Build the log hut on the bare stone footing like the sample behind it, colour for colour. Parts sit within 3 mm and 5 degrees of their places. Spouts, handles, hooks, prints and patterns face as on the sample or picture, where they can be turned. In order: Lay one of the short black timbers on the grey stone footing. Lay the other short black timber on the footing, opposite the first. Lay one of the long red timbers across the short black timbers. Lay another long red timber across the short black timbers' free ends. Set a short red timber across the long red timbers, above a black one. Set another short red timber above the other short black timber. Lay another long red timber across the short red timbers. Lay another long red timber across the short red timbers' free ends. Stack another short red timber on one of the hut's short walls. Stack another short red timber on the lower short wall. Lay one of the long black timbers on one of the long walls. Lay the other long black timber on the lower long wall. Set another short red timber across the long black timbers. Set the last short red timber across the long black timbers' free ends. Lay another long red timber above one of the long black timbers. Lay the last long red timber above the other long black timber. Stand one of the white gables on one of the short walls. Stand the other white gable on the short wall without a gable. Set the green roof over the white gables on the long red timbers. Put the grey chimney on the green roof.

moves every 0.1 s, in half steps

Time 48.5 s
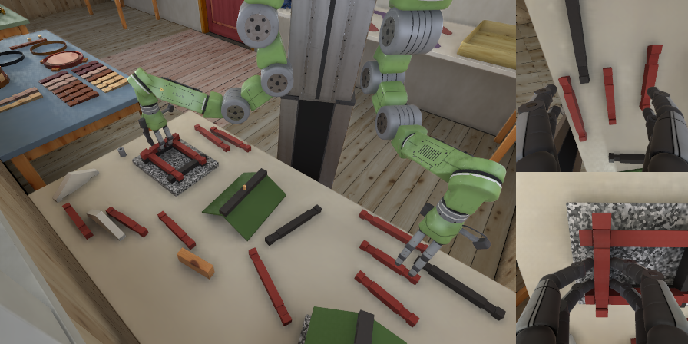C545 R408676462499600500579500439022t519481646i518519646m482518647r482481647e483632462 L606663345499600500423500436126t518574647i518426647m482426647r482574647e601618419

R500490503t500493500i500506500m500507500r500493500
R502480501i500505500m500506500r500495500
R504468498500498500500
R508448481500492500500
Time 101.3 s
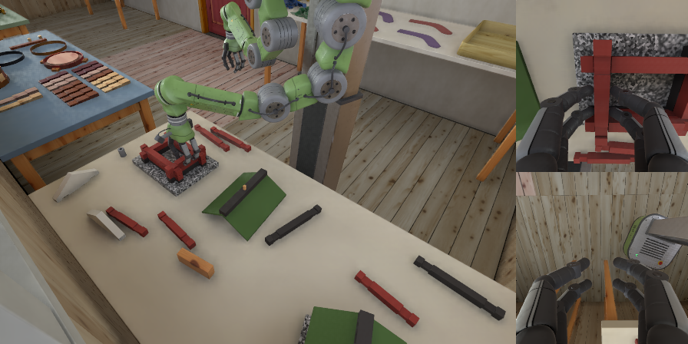C545 R469664603500600500577500436033t519475646i518524646m482524647r482476647e504619537 L438670437499600498424501565024t518520647i518480647m482480647r482519647e514620447

L504478498i500493500m500493500
L507468495t500504500
L518458484502494501500t500501499
L534456466502488501500m500499500
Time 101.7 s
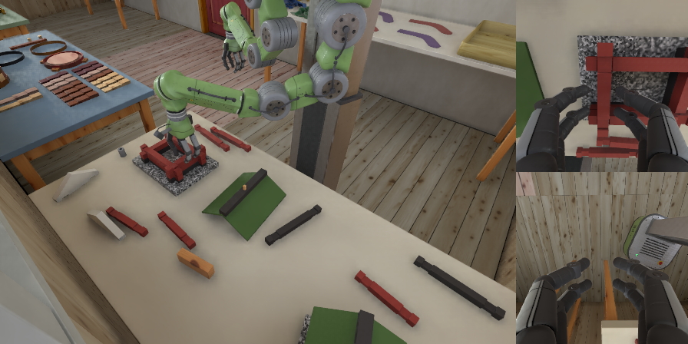C545 R469664603500600500577500436033t519475646i518524646m482524647r482476647e504619537 L439664436499600499423500563038t518527647i518473647m482473647r482527647e514618447

L560470440501482498500
L580488421501476498500i500500499
L593498411501472498500
L598498404501470498500
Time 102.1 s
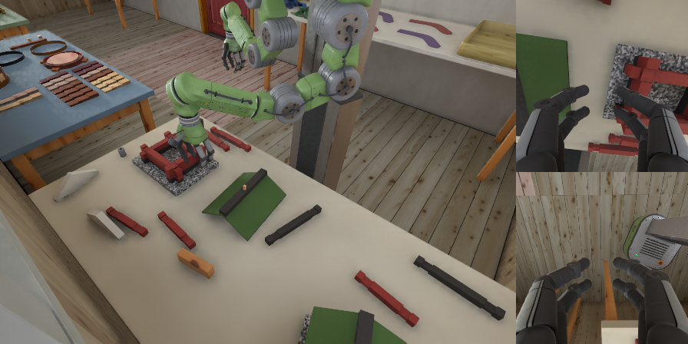C545 R469663603500600500577500436033t519475646i518524646m482524647r482476647e504619537 L454661421499600499413499550038t518527646i518473647m482473647r482527647e525618443

L600498406500470497500
L602498407500470497500
L603498408500470497500
L603498411498470499500
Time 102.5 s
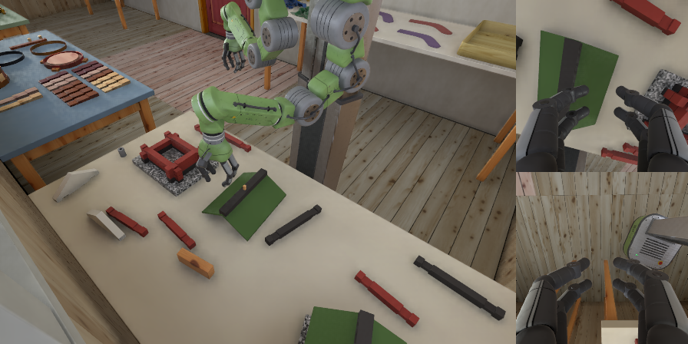C545 R469663603500600500577500436033t519475646i518524646m482524647r482476647e504619537 L474661402499600500405499530038t518527646i518473646m482473647r482527647e537619441

L605498412498468499500
L608500412500468497500
L608498412500470497500
L608500415500470497500
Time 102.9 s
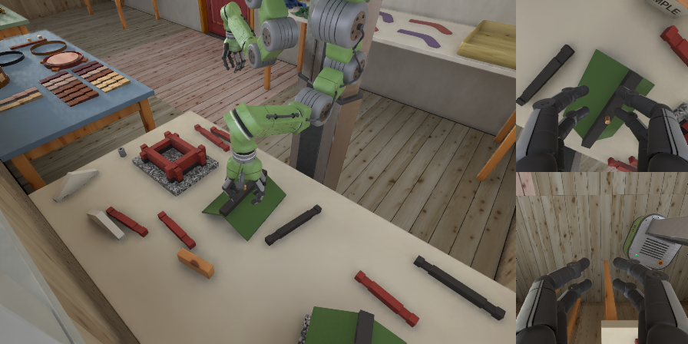C545 R469663603500600500577500436033t519475646i518524646m482524647r482476647e504619537 L496660384499600500400499509038t518527646i518473646m482473647r482527647e544618440

L610498416500470497500
L610498419498470499500
L612500420498470499500
L613504418500470497500
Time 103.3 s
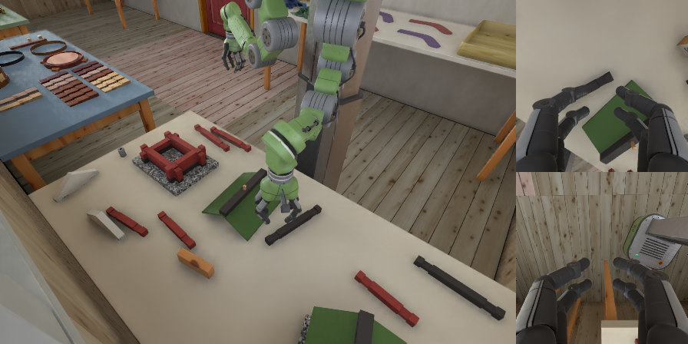C545 R469663603500600500577500436033t519475646i518524646m482524647r482476647e504619537 L518661367499600501401499487038t518527646i518473646m482473647r482527647e547618435

L613510421500468497500
L615518422498468499500
L616526424497470498500
L616528424497470498500
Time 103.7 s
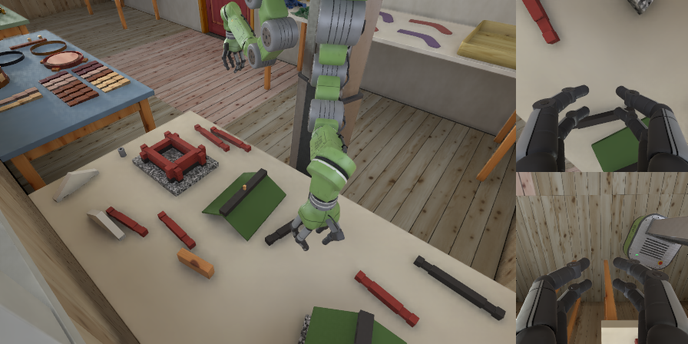C545 R469663603500600500577500436033t519475646i518524646m482524647r482476647e504619537 L541665350499600501406500465038t518527646i518473646m482473647r482527647e551618424

L615530428498470499500
L617532429498470499500
L619532431498470499500
L617530432497470498500
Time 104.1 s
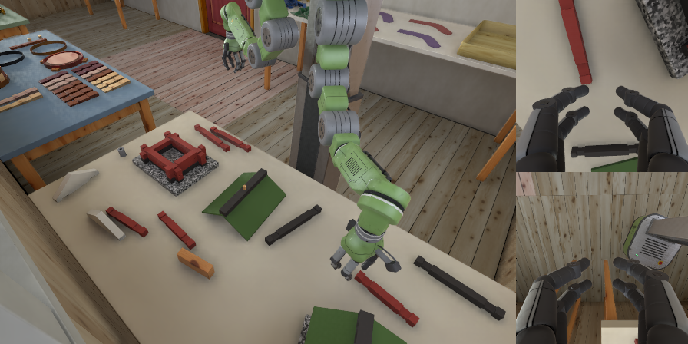C545 R469663603500600500577500436033t519475646i518524646m482524647r482476647e504619538 L565672336499600501416500446038t518527646i518473646m482473647r482527647e558618411

L608528440497472498500
L588524453498476499500
L559514470498484499500
L531504484
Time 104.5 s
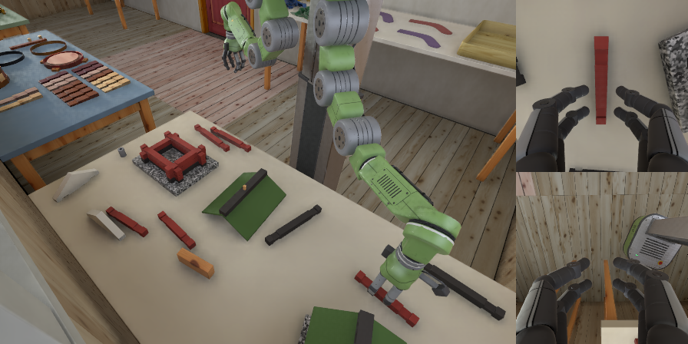C545 R469663603500600500577500436033t519475646i518524646m482524647r482476647e504619537 L584677325499600501426501433038t518527646i518473646m482473647r482527647e566615400

L512500494496498499500
hold
hold
hold
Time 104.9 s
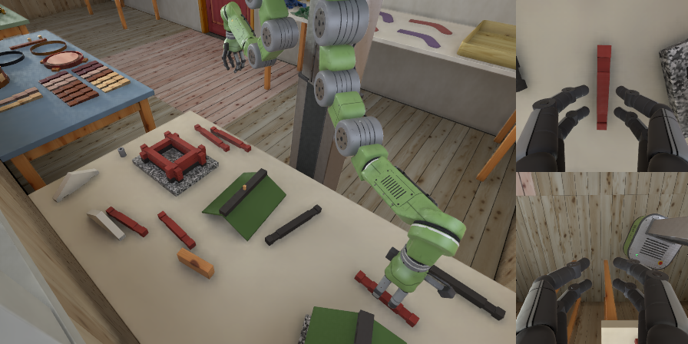C545 R469663603500600500577500436033t519475646i518524646m482524647r482476647e504619537 L585678324500600500427500432038t518527646i518473646m482473647r482527647e567615399

hold
hold
L498496503
L496496505
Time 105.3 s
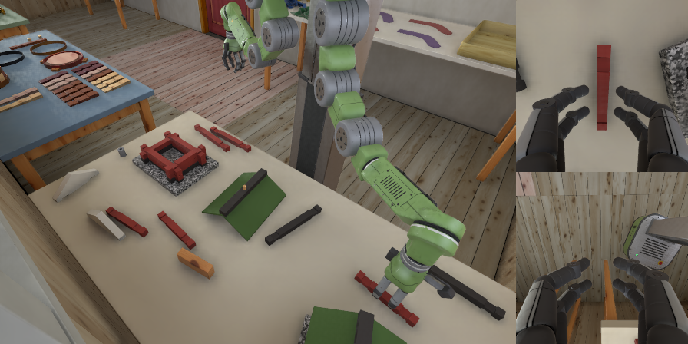C545 R469663603500600500577500436033t519475646i518524646m482524647r482476647e504619537 L585678324500600500427500432038t518527646i518473646m482473647r482527647e567615400

hold
hold
hold
L500518503t500498500i500502500m500503500r500497500
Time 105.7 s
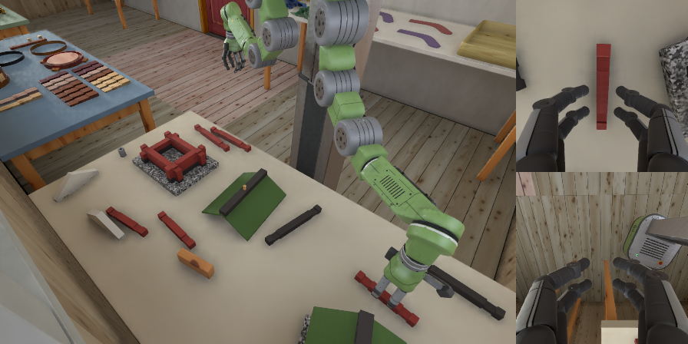C545 R469663603500600500577500436033t519475646i518524646m482524647r482476647e504619537 L585678324500600500427500432038t518527646i518473646m482473647r482527647e567616400

L498538503t500496500i500504500m500505500r500495500
L498540503t500496500i500504500m500505500r500495500
L499528502t500496500i500504500m500505500r500495500
L500516503t500496500i500504500m500505500r500495500
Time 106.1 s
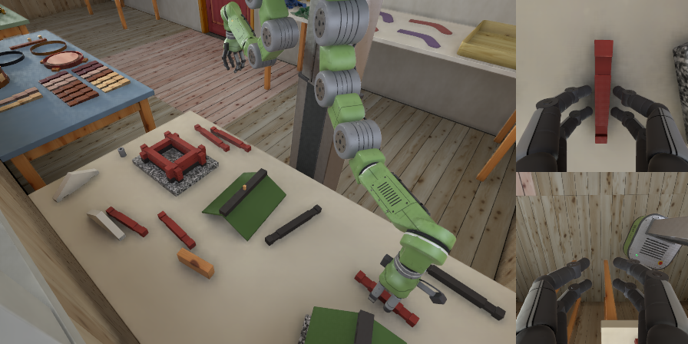C545 R469663603500600500577500436033t519475646i518524646m482524647r482476647e504619537 L584686325500600500427500432029t518522646i518478646m482479647r482521647e567618400

Lt500496500i500504500m500505500r500495500
L500498503500500500500t500496500i500504500m500505500r500495500
L502494501t500496500i500504500m500505500r500495500
L499486502t500496501i500504501m500501500r500499500
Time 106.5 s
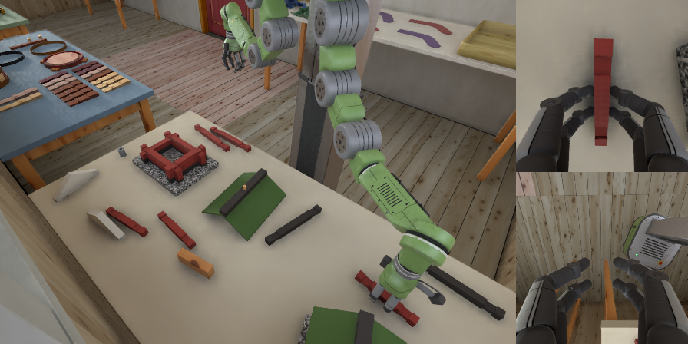C545 R469663603500600500577500436033t519475646i518524646m482524647r482476647e504619537 L585686325500600500427500432020t518518646i518482647m482482647r482518647e567618399

L496472505t500496500i500504500
L484444510500504500500t500498498i500505498m500507497r500493497
L468416521500506500500t500493497i500511495m500515495r500485495
L440402537501512498500t500488495i500517492m500520492r500480492
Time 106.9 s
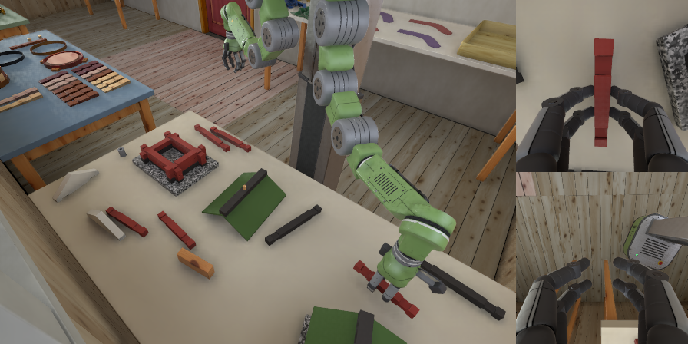C545 R469663603500600500577500436033t519475646i518524646m482524647r482476647e504619537 L580674327500600500425500434017t518517646i518484646m482484647r482516647e565617402

L415402553501518498500t500488495m500520492r500480492
L398422562502522501500
L391446567502522501500
L391472570503524500500
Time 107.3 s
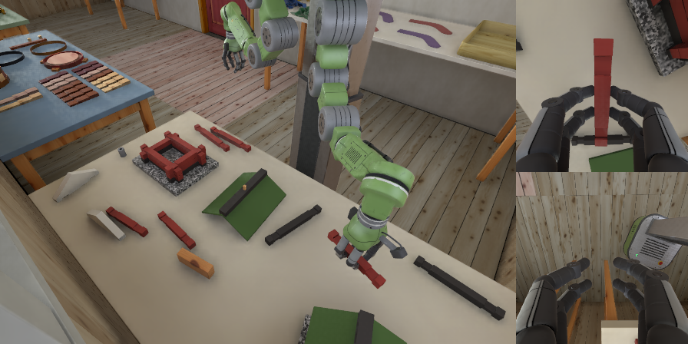C545 R469663603500600500577500436033t519475646i518524646m482524647r482476647e504619537 L559660340501600499416500447016t518516646i518484646m482484647r482516647e557615413

L394488569503524500500
L394498569503524502500
L393498571503524502500
L393498574502524501500
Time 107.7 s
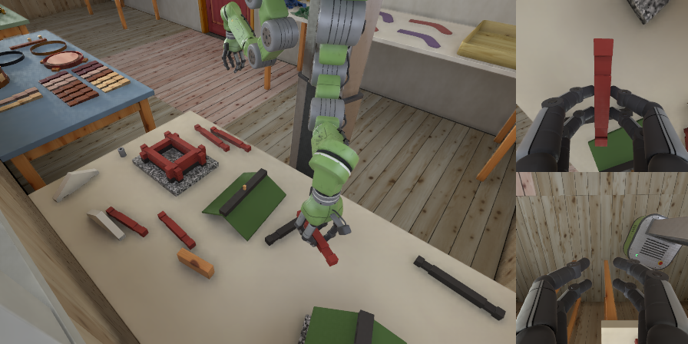C545 R469663603500600500577500436033t519475646i518524646m482524647r482476647e504619537 L537660354501600499408500462016t518516646i518484646m482484647r482516647e551617426

L393498574502524501500
L394498577502524501500
L395498575502524501500
L396498576502524501500
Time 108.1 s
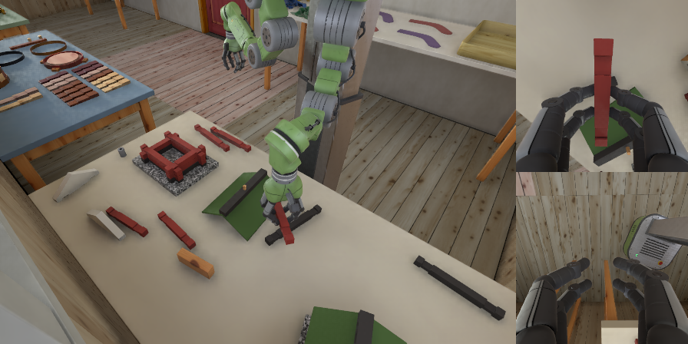C545 R469663603500600500577500436033t519475646i518524646m482524647r482476647e504619537 L515660370501600499402501478016t518516646i518484646m482484647r482516647e547618435

L396498576502522501500
L399498576502522501500
L398498578503524502500e483498515
L400496579503524502500e478498508
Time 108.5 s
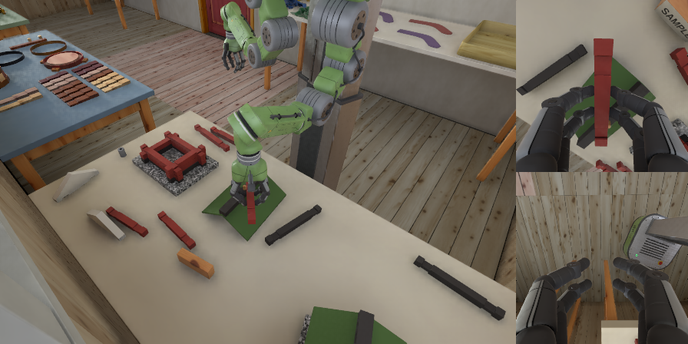C545 R469663603500600500577500436033t519475646i518524646m482524647r482476647e504619537 L494660385501600500400501495016t518516646i518484646m482484647r482516647e544618440

L400496579502524501500e472502506
L401500580502524501500e466506504
L400498582500524503500e462502503
L402498583500524503500
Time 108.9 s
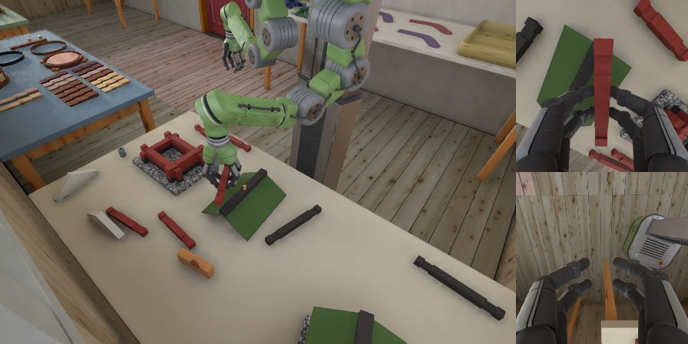C545 R469663603500600500577500436033t519475646i518524646m482524647r482476647e504619537 L473660402501600499401501512016t518516646i518484646m482484647r482516647e537618441

L402496583502524501500
L404496582502524501500
L403496584502524501500
L405498585502524501500
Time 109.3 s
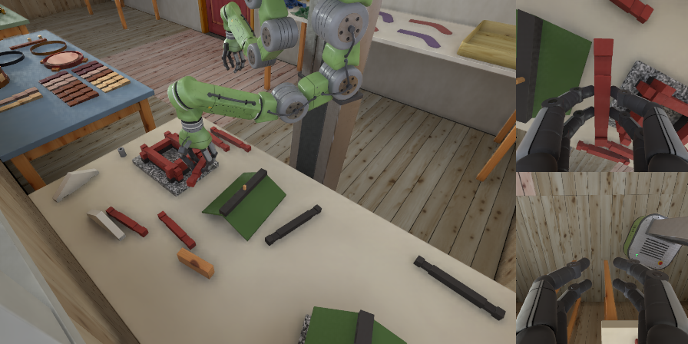C545 R469663603500600500577500436033t519475646i518524646m482524647r482476647e504619537 L453660419501600500404502528016t518516646i518484646m482484647r482516647e525616442

L405496585500524503500
L406496587502522504500
L408496588502522504500
L408498588500524503500
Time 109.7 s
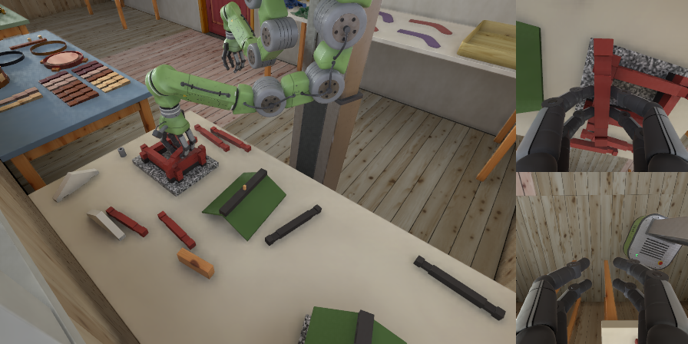C545 R469663603500600500577500436033t519475646i518524646m482524647r482476647e504619537 L433660437501600500410501544016t518516646i518484646m482484647r482516647e510613445

L409500586500524503500
L411506587502524501500
L413514587502522501500
L424516577502520504500
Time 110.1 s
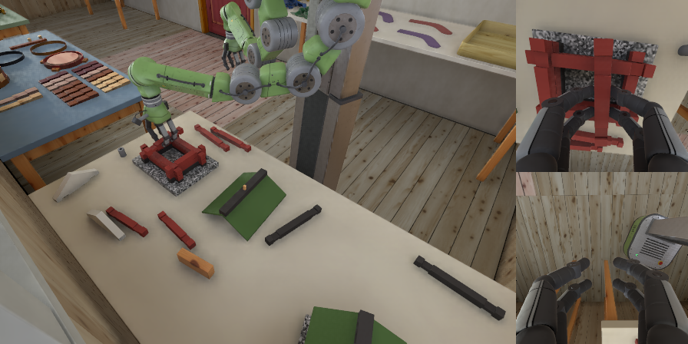C545 R469664603500600500577500436033t519475646i518524646m482524647r482476647e504619537 L415663455502600500418502558016t518516646i518484646m482484647r482516647e493606452

L438514563502516504500
L462508541502512504500
L481502521
L497500508500502503500
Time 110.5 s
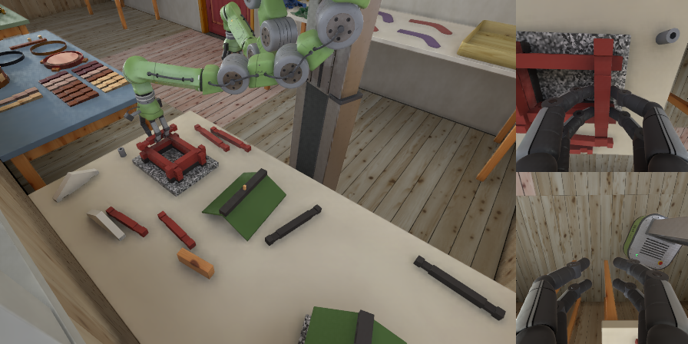C545 R469664603500600500577500436033t519475646i518524646m482524647r482476647e504619537 L407665462501600500423501563016t518516646i518484646m482484647r482516647e484601457

hold
hold
L501496498
hold
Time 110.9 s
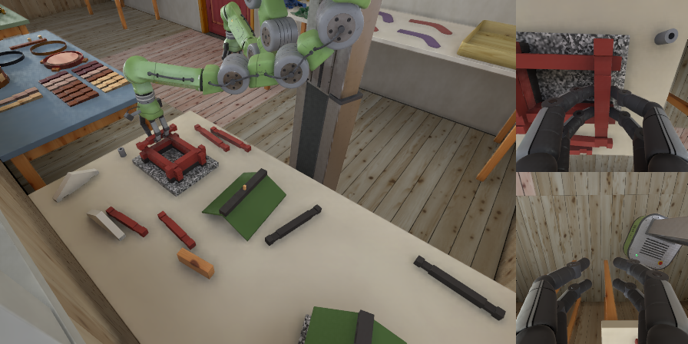C545 R469664603500600500577500436033t519475646i518524646m482524647r482476647e504619537 L407665462500600500423500563016t518516646i518484646m482484647r482516647e484601457

hold
L504500498
L504504498
L504508498
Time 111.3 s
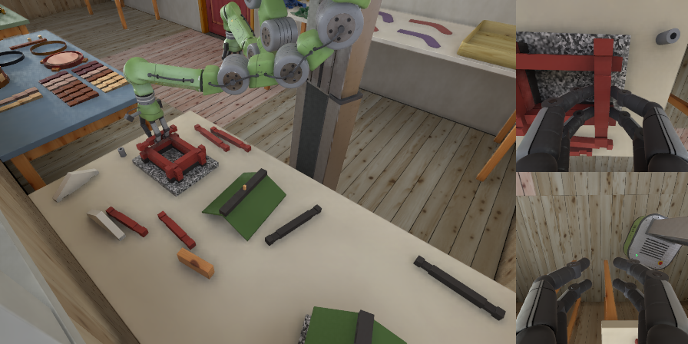C545 R469664603500600500577500436033t519475646i518524646m482524647r482476647e504619537 L407667462500600500423500563016t518516646i518484646m482484647r482516647e484601457

L504508498
L504508498
L503508500
L503508500
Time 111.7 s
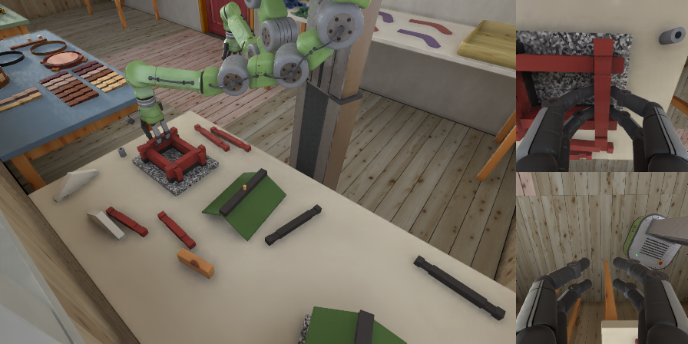C545 R469664603500600500577500436033t519475646i518524646m482524647r482476647e504619537 L407669462501600500423500563016t518516646i518484646m482484647r482516647e484602457

L503506500
L504506498
hold
hold
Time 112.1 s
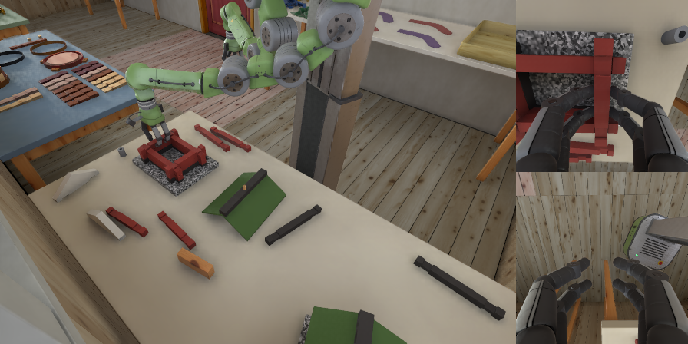C545 R469664603500600500577500436033t519475646i518524646m482524647r482476647e504619537 L407671462500600500423500563016t518516646i518484646m482484647r482516647e484602457

hold
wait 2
L507498498
hold
hold
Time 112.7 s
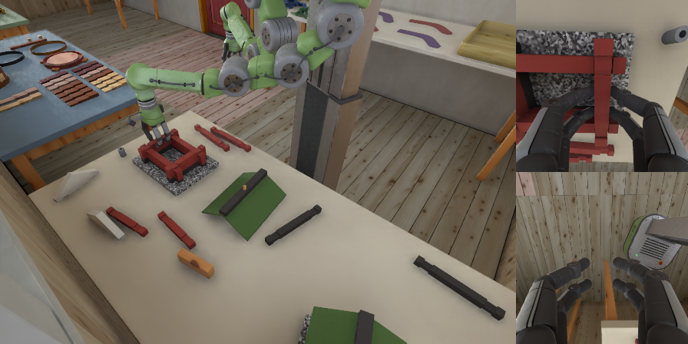C545 R469664603500600500577500436033t519475646i518524646m482524647r482476647e504619537 L408671462500600500423500563017t518516646i518483646m482484647r482516647e485603456

hold
L504496498t500494498i500508497m500510497r500490497
Lt500499500i500501500m500501500r500499500
Lt500501500i500499500m500499500r500501500
Lt500502500i500499500m500499500r500501500
Lt500502500i500498500m500498500r500502500
L503494500t500502500i500497500m500497500r500502500
L503492500t500508500i500492500m500491499r500510499
L503488500r500508499
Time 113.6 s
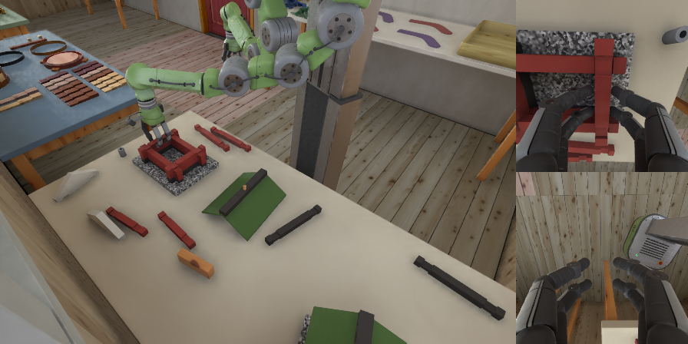C545 R469664603500600500577500436033t519475646i518524646m482524647r482476647e504619537 L408670462500600500423500563027t518522646i518479646m482479647r482521647e485603456

L506478499m500494500
L508464496i500497500r500502500
L520456481500496500500
L538454459500492500500
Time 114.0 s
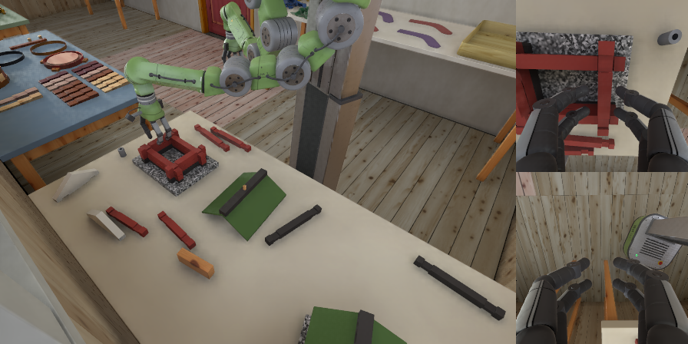C545 R469664603500600500577500436033t519475646i518524646m482524647r482476647e504619537 L409664460500600500422500563037t518527646i518473646m482473647r482527646e486603456

L562470432500486500500
L582486412500482500500
L595496402500480497500
L601498398500478497500
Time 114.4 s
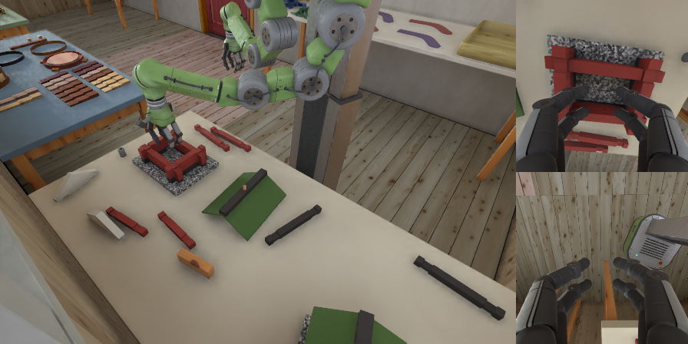C545 R469663603500600500577500436033t519475646i518524646m482524647r482476647e504619537 L424661444499600500415499553038t518527646i518473646m482473647r482527646e500611448

L602500400500476497500
L604500401500476497500
L606498405500478497500
L608498405500478497500
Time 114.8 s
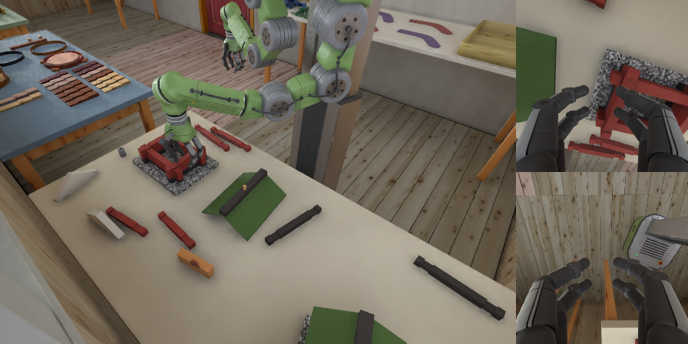C545 R469664603500600500577500436033t519475646i518524646m482524647r482476647e504619537 L445661424499600500408499539038t518527646i518473646m482473647r482527646e517616442

L610498406500478497500
L610500409498476499500
L613500411498476499500
L617500414500478497500
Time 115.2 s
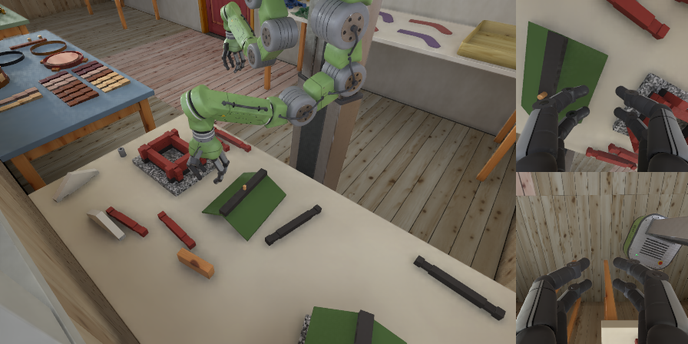C545 R469663603500600500577500436033t519475646i518524646m482524647r482476647e504619537 L467661405499600500403499523038t518527646i518473646m482473647r482527646e533618440

L617498416500478497500
L617498419500478497500
L619500421500478497500
L622500423500476497500
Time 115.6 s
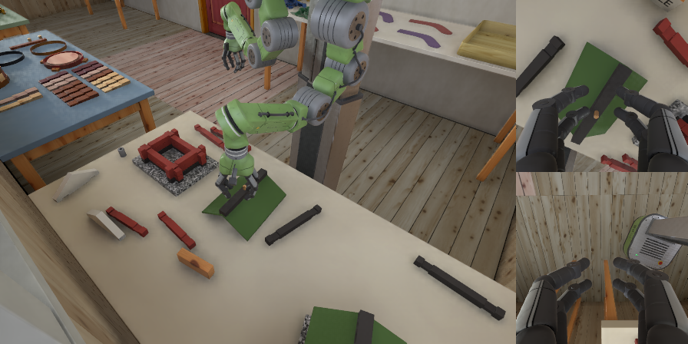C545 R469663603500600500577500436033t519475646i518524646m482524647r482476647e504619537 L491661388499600501400499507038t518527646i518473646m482473647r482527646e543618440

L622500426498476499500
L623498429498478499500
L626498431500478497500
L627500432500478497500
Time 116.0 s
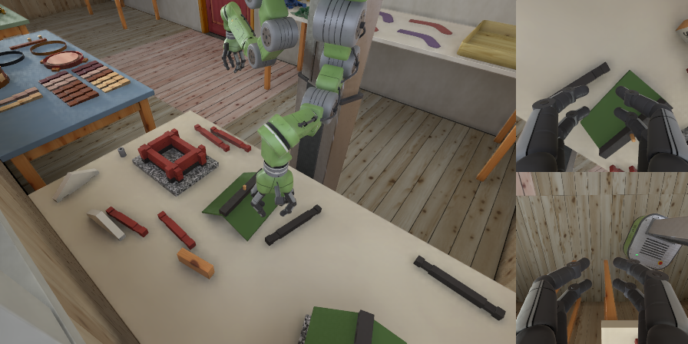C545 R469663603500600500577500436033t519475646i518524646m482524647r482476647e504619537 L516661373499600501400499491038t518527646i518473646m482473647r482527646e548617439

L629500434500476497500
L630500439500478497500
L631498440498478499500
L631498443498478499500
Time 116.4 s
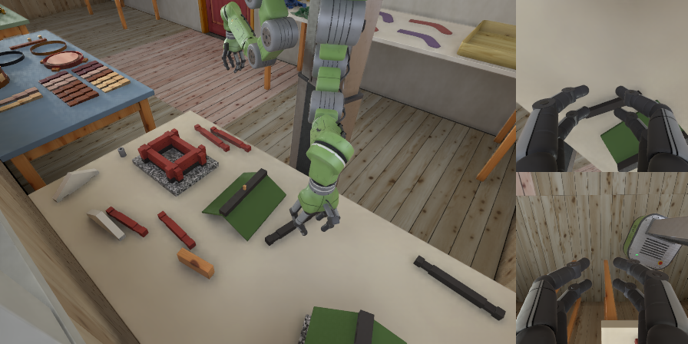C545 R469663603500600500577500436033t519475646i518524646m482524647r482476647e504619537 L542661360499600501403499475038t518527646i518473646m482473647r482527646e552616433

L633498447498476496500
L634502450500476497500
L632508452498478499500
L636516454498478499500
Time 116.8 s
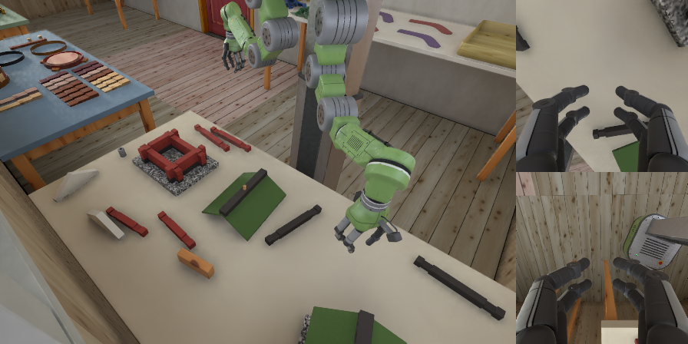C545 R469663603500600500577500436033t519475646i518524646m482524647r482476647e504619537 L569662349499600501409499459038t518527646i518473646m482473647r482527646e559614423

L636524457500478497500
L637530458500478497500
L639532462497478498500
L638532467497476498500
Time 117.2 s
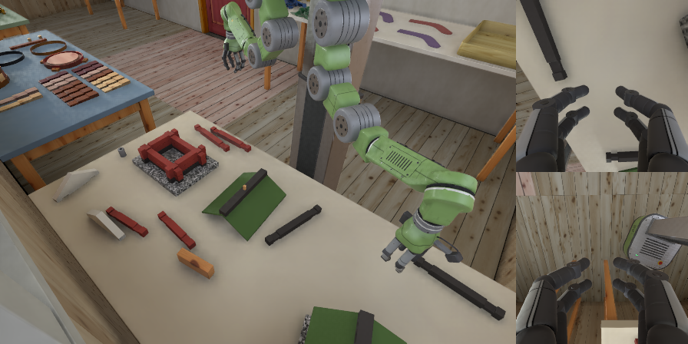C545 R469663603500600500577500436033t519475646i518524646m482524647r482476647e504619538 L597668340499600501416500445038t518527646i518473646m482473647r482527646e570614411

L639532469497476498500
L636530470498478499500
L624528475498480499500
L607524480497482498500
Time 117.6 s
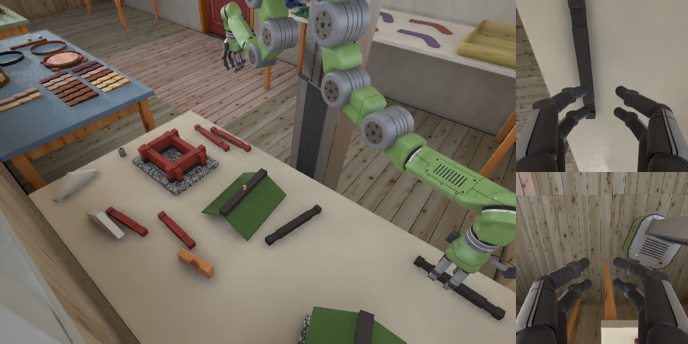C545 R469663603500600500577500436033t519475646i518524646m482524647r482476647e504619538 L622674335499600502425500434038t518527646i518473646m482473647r482527646e586608399

L571516490497488498500
L538506494497494498500
L513500500
hold
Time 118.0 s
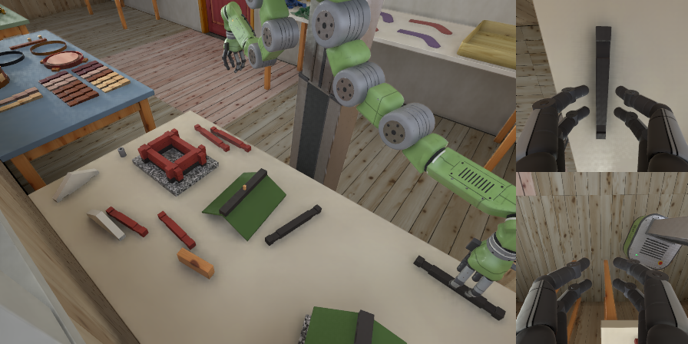C545 R469663603500600500577500436033t519475646i518524646m482524647r482476647e504619538 L635678332499600501430500428038t518527646i518473646m482473647r482527646e592604395

hold
L500498500
hold
hold
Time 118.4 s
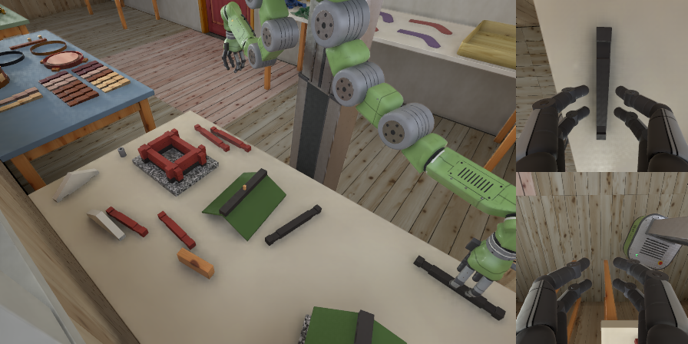C545 R469663603500600500577500436033t519475646i518524646m482524647r482476647e504619537 L635678332499600500430500428038t518527646i518473646m482473647r482527646e592604395

hold
hold
L496494505
L493494505
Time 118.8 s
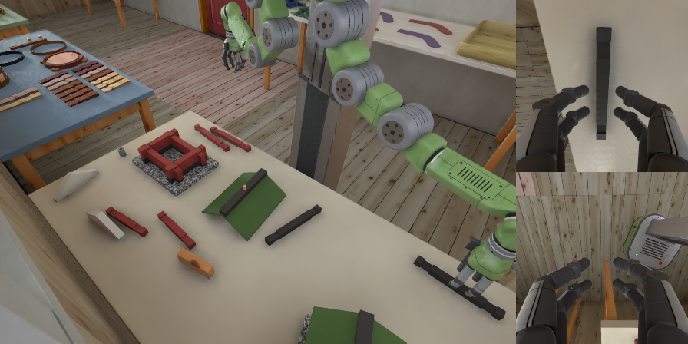C545 R469663603500600500577500436033t519475646i518524646m482524647r482476647e504619538 L635678332500600500430500428038t518527646i518473646m482473647r482527646e592604396

hold
hold
hold
L498516503t500497500i500502500m500504500r500497500
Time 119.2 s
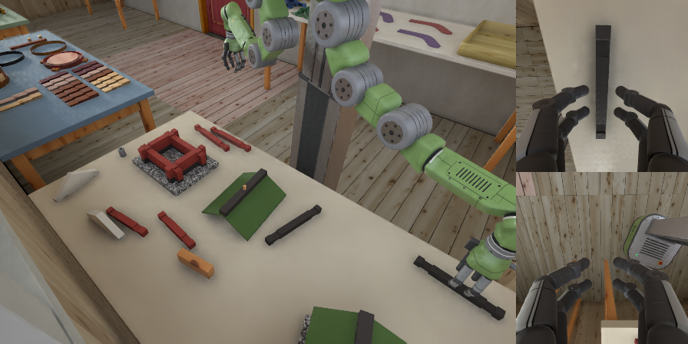C545 R469663603500600500577500436033t519475646i518524646m482524647r482476647e504619538 L634678332500600500430500428038t518527646i518473646m482473647r482527646e592605396

R502500501 L495536506t500496500i500504500m500505500r500495500
R504500501 L495540506t500496500m500505500
R503500500 L498530503t500496500i500504500m500505500r500495500
R502500501 L499516502t500496500i500504500m500505500r500495500
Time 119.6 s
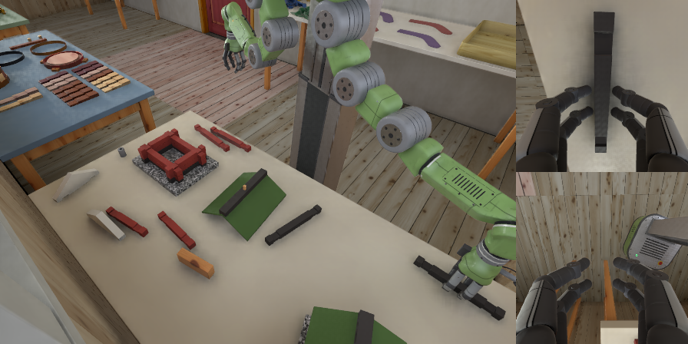C545 R470663602500600500577500436033t519475646i518524646m482524647r482476647e504619537 L634686333499600500430500429028t518521646i518477646m482479647r482521646e592607396

Lt500496500i500504500m500505500r500495500
Lt500496500i500504500m500505500r500495500
Lt500496500i500504500m500506499r500495500
L498486503t500496500i500504500m500501499r500501500
